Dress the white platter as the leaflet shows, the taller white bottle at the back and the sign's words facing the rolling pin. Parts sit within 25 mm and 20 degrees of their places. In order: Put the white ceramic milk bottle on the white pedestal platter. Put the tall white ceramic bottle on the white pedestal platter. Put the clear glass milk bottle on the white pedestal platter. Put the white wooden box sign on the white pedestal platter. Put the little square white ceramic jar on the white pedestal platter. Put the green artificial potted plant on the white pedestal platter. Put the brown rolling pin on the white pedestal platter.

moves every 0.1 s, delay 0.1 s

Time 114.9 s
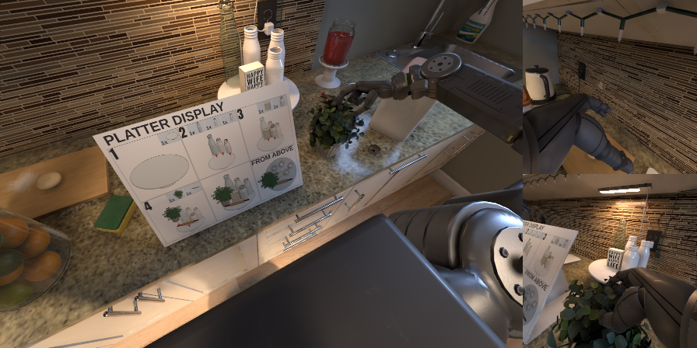C555 R558589367445579475438481576030t513525602i524577605m505558605r492534553l483533548e615555291 L371552325507562578599502489076t512505605i520417606m505416605r491466555l482467549e374534215 E473555

R500503498r500500498
R500501498t502519493i495478498r500500498l500500498
R500498498t502520492i495478498m500483493r500500498l500500498e499504501
R500494498t502522492m500483493r500500498e499504502
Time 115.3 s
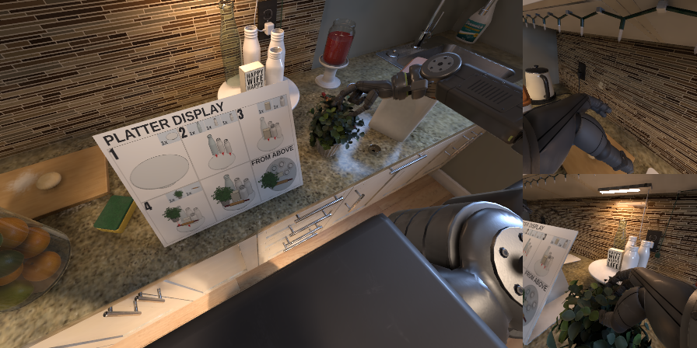C555 R558589367445580475438481576029t512524603i524575605m505556605r492534551l482533546e615556290 L371552325507562578599502489076t512505605i520417606m505416605r491466555l482467549e374534215 E473555

R501490499e499502502
R501486498t503524491i495481498r500500498l500501498e500497501
R500485498i496485499e500496501
R499486498t502525490i498487498m500479491r500501498e499498503
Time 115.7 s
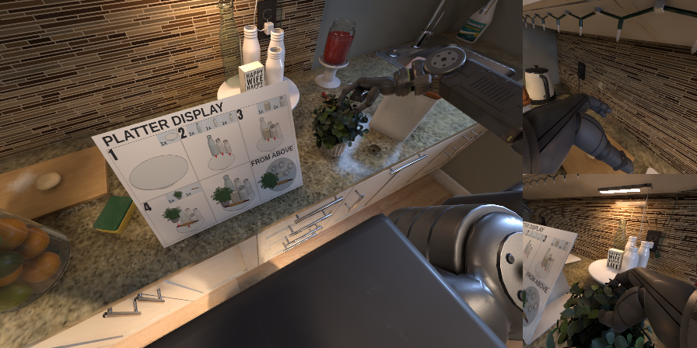C555 R558586367446580474437483576019t514526603i519557604m504557606r492534549l482534544e615556290 L371552324507562578599503489076t512505605i520417606m505416605r491466555l482467549e374534214 E473555

Rt501524490m500477490l500501499
hold
R500497499
Rt501526489i499497499r499501499
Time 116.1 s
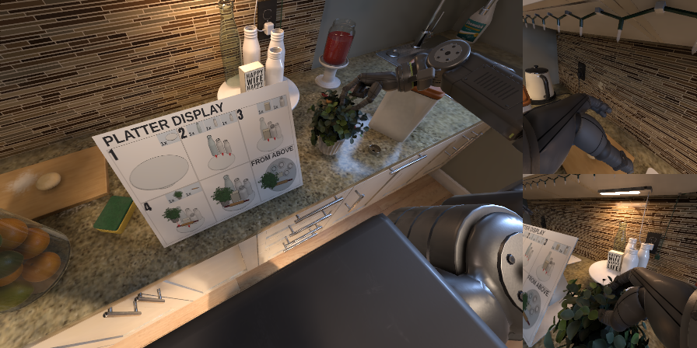C555 R558584367446580473437483576019t514525604i520555604m508557607r492535548l482535543e615556290 L371552324507562578599503489076t512505605i520417606m505416605r491466555l482467549e374534214 E473555

hold
R500497499
R497490503500501500500
R493479508500502500500
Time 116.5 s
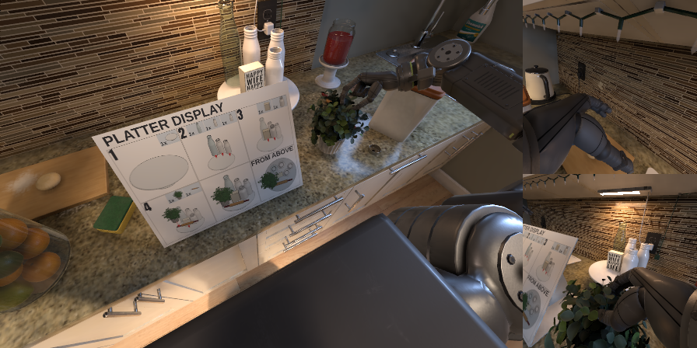C555 R558583367446580474437483576019t514525604i519555604m508557607r491535547l482535543e615556290 L371552324507562578599503489076t512505605i520417606m505416605r491466555l482467549e374535214 E473555

R488468516500505500500
R483459523501509501500
R478454528501514501500
R474450531501518501500
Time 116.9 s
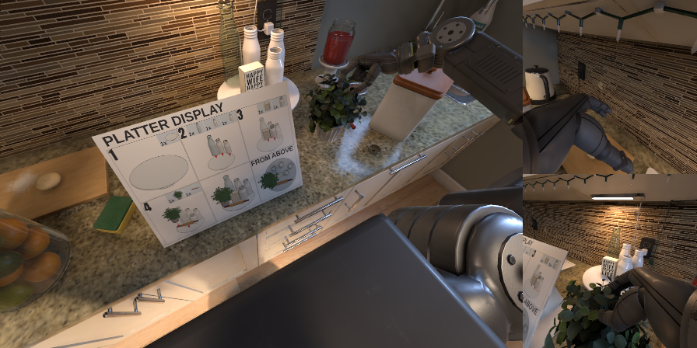C555 R552570376444580480446483583019t514525604i519555604m508557607r491535547l482535543e613552295 L371552324507562578599503489076t512505605i520417606m505416605r491466555l482467549e374534214 E473555

R472450531501521501500i500498500m496476489r500501500
R470452530502523501500
R467456527502524501500
R465460523502524501500
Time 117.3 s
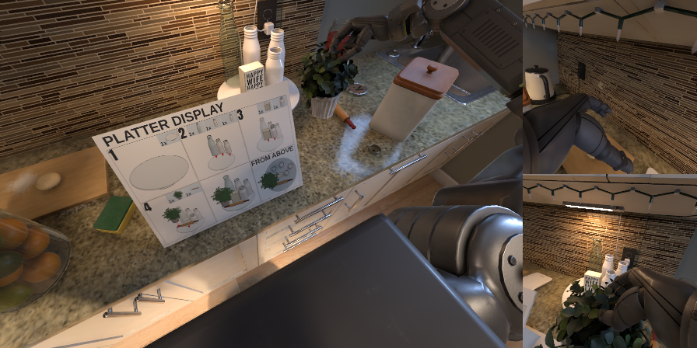C555 R544557386441580493466483592018t515525604i520556604m503556607r491536547l482535543e609547302 L371552324507562578599503489076t512505605i520417606m505416605r491466555l482467549e374534214 E473555

R461467517502524501500i499496498m501478489
R456474512502524501500
R452484503502525501500
R450494496502525501500t499526489i500498500m495477488
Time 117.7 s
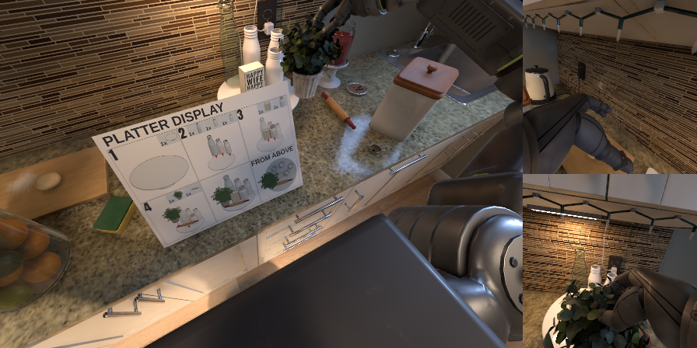C555 R530548392441580510492482598019t514524604i520555603m510556607r491536547l482535543e604542309 L371552324507562578599503489076t512505605i520417606m505416605r491466555l482467549e374534214 E473555

R450503489502525501500e480484520
R450510486502524501500
R451514485502524501500
R450517486502524501500
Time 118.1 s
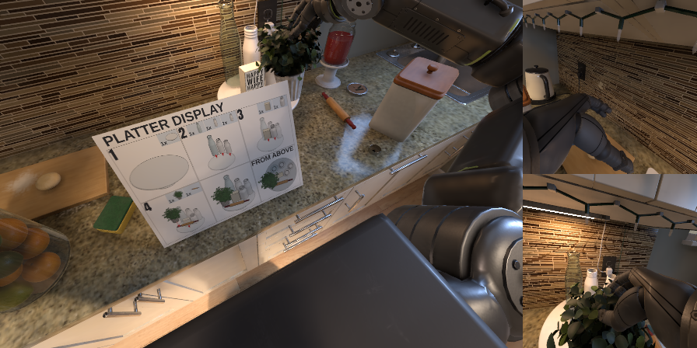C555 R512552389447580529523480595018t513525604i520555604m504556607r491536547l482535543e597537317 L371552324507562578599503489076t512505605i520417606m505416605r491466555l482467549e374534214 E473555

R448518489502524502500
R445519493501524502500e438473535
R442517499501523502500e425462531
R442513506501522501500e415457524
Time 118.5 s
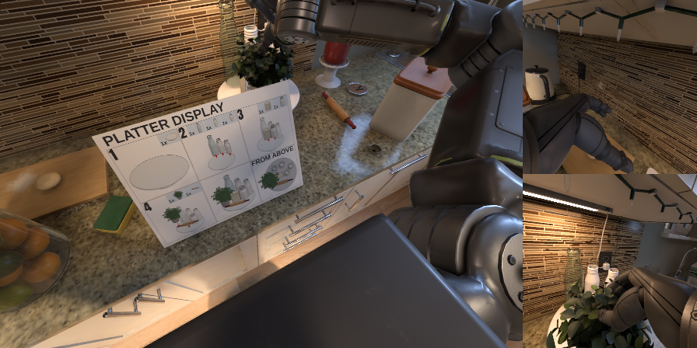C555 R493558388456579543548480586018t513525604i520555604m504556607r491536547l482535543e578529328 L371552324507563578599503489076t512505605i520417606m505416605r491466555l482467549e374534214 E473555

R446509512501520500500e413461516
R450506515501517500500e416468508
R456504517501514500500e424475501
R462502517501511500500e431482496
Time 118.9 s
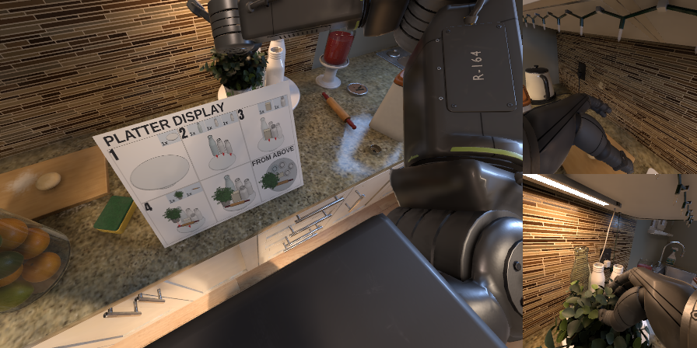C555 R479561393464579551562479576018t513525604i520555604m504556607r491536547l482535543e552517332 L371553324507562578599502489076t512505605i520417606m505416605r491466555l482467549e375534214 E473555

R468501516501508501500e443491495
R473500515501506501500e454500497
R480502512500504501500
R486505509
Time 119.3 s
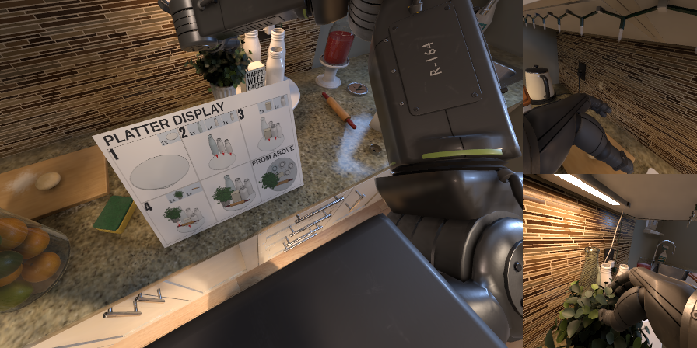C555 R469562398468578554568479570018t513525604i520555604m504556607r491536547l482535543e535515331 L371552324507562578599502489076t512505605i520417606m505416605r491466555l482467549e375534214 E473555

R493505505500501500500
Rt500525489m500476487
hold
hold
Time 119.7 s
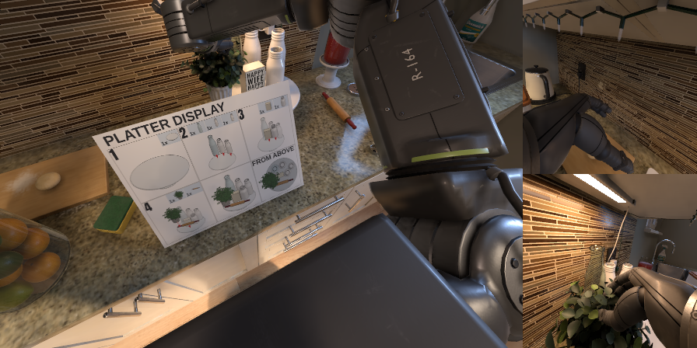C555 R466563400469578554569479569018t513525604i520555604m504556607r491536547l482535543e532517331 L371552324507562578599502489076t512505605i520417606m505416605r491466555l482467549e375534214 E473555

hold
hold
hold
R503498500
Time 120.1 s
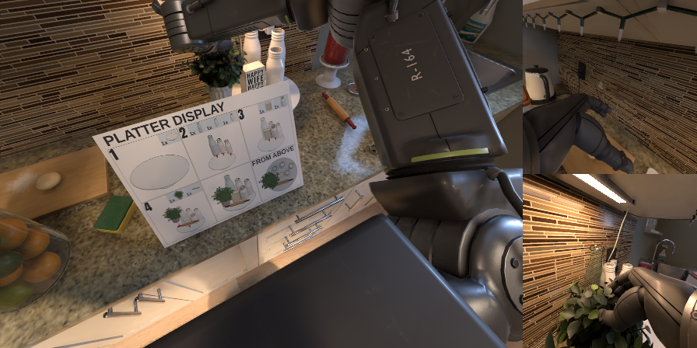C555 R466564400469578554569479569018t513525603i520555604m504556607r491536547l482535543e532517331 L371552324507562578599502489076t512505605i520417606m505416605r491466555l482467549e375534214 E473555

hold
Rt499525490i500499500
hold
hold
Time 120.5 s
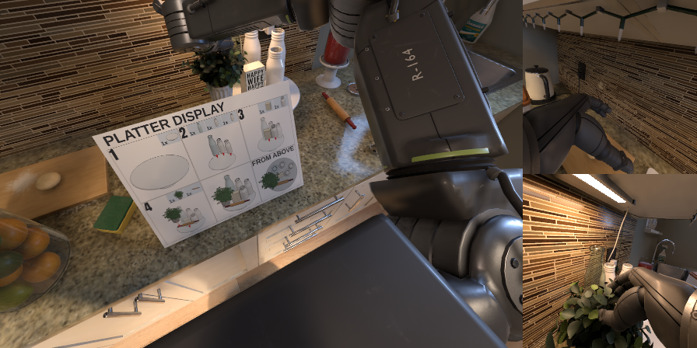C555 R467563400469578554569479570018t513525604i520556604m504556607r491536547l482535543e532517331 L371552324507562578599502489076t512505605i520417606m505416605r491466555l482467549e374534214 E473555

R504500501501500501500
R507502503502500501500
R509505505503500501500
R509506505503500501500
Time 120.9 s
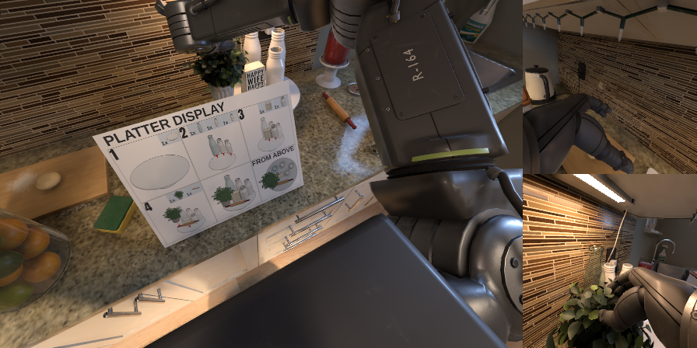C555 R468564401468577556569478569018t513525604i520556604m504556607r491536547l482535543e533518332 L371552324507562578599502489076t512505605i520417606m505416605r491466555l482467549e375534214 E473555

R507508504
R505508502501500501500
R503507500
R502506499
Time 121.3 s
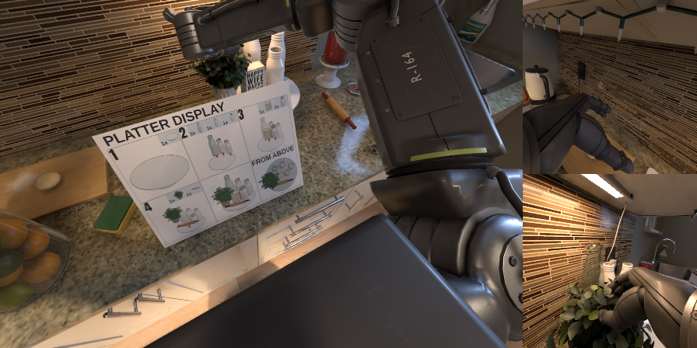C555 R469567403468576557569478569018t513525604i520555604m504556607r491536547l482535543e534519332 L371552324507562578599502489076t512505605i520417606m505416605r491466555l482467549e374534214 E473555

Rm499475486
hold
hold
hold
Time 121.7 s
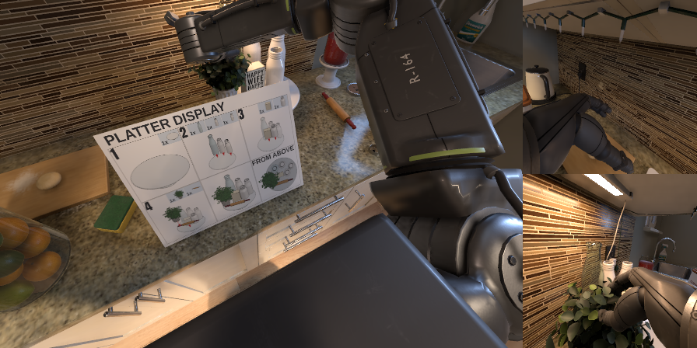C555 R469568403468576557569478569019t514525604i520555604m507556607r491536547l482535543e534520333 L371552324507562578599502489076t512505605i520417606m505416605r491466555l482467549e375535214 E473555

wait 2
R502501501t498513496m498487495
Rt500501500i500500501m500499500
Rt500499500i500501500m500501500
Rt500499500i500502500m500502500
Rt499499500i500503500m500502500
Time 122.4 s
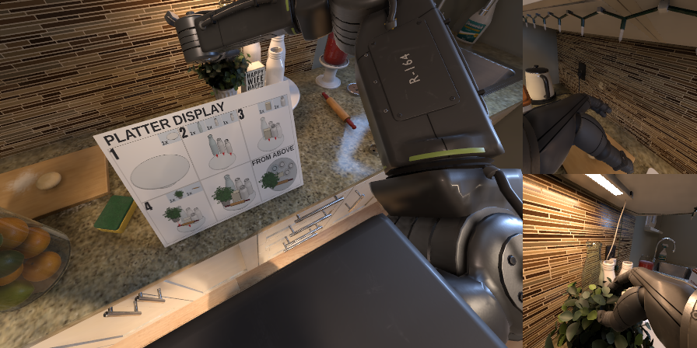C555 R469568403468576557569478569022t514522604i520556605m507557607r491536547l482535543e534520333 L371552324507562578599502489076t512505605i520417606m505416605r491466555l482467549e374534214 E473555

Rt499498500i500504500m500503500
Rt499492500i500510500m500509499r500498502l500500502
Rt499485500i500515501m499513499r500497503l500499503
Rt499481499i500518500m500519498r500499505l500498505
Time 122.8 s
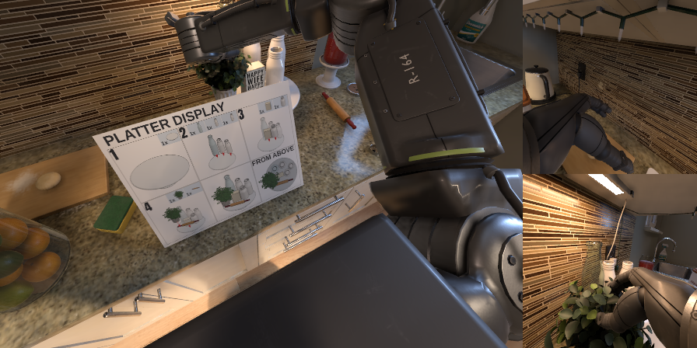C555 R469568403468576557569478569033t513517604i520564605m507562606r491535548l482535544e534520333 L371552324507562578599502489076t512505605i520417606m505416605r491466555l482467549e374534214 E473555

Rt499484499i500513500m498517498r500500503
Rt499489500i500510500m498513499r500500502l500500503
Rt499489500i500512500r500500502l501500501
Rt499488499i500513499m498508500l501500501
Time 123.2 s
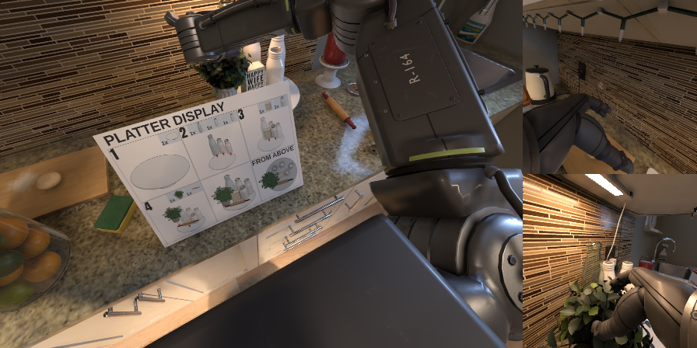C555 R469568403468575557569478569054t514508605i519572606m505577604r492534553l482533548e534520333 L371552324507562578599502489076t512505605i520417606m505416605r491466555l482467549e374534215 E473555

Rt498487499i501514498m499507500r500500502l500500501
Rt500498500i501505499m500499501r500500502l500500501
Rt500504501i500497500m501495501l500500501
Ri500495500m501494500
